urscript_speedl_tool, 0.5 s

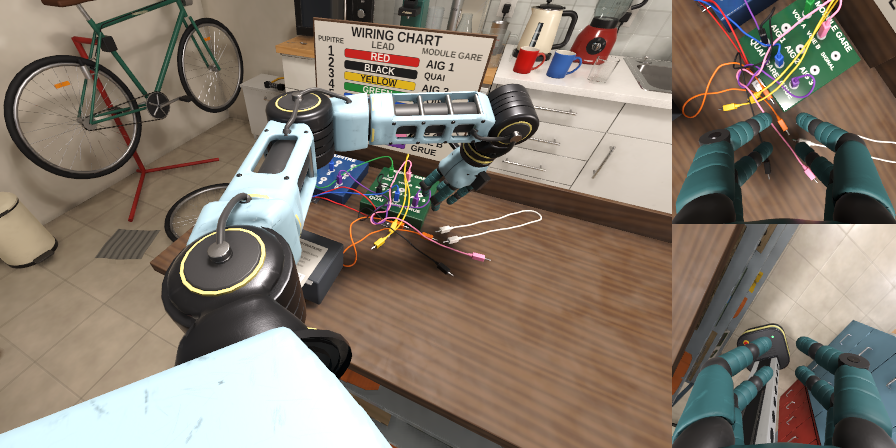R 429 337 -205, 0 100 0, 18 0 -98, 25, tips 19 -20 131, 19 20 131, -19 20 131, -19 -20 131. L 217 402 508, -17 93 32, 88 -1 48, 24, tips 19 20 131, 19 -20 131, -19 -21 131, -19 20 131. Base. Head 66 44. Camera 532, 0 69 72, 100 0 0

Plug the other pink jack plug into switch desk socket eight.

speedl(in_tool([0.000, 0.001, 0.000, 0.00, 0.00, 0.00]), a=5) # right
rq_move(199) # right
set_thumb([0.000, 0.000, 0.000]) # right
set_index([0.000, 0.000, 0.000]) # right
set_middle([0.000, 0.000, 0.000]) # right
set_ring([0.000, 0.000, 0.000]) # right
speedl(in_tool([-0.158, 0.049, 0.041, 0.18, -0.54, -1.06]), a=5) # left
rq_move(200) # left
set_thumb([0.000, 0.000, 0.000]) # left
set_index([0.000, 0.000, 0.000]) # left
set_middle([0.000, 0.000, 0.000]) # left
set_ring([0.000, 0.000, 0.000]) # left
set_base([0.000, 0.000, 0.000])
set_head([0.00, 0.00])
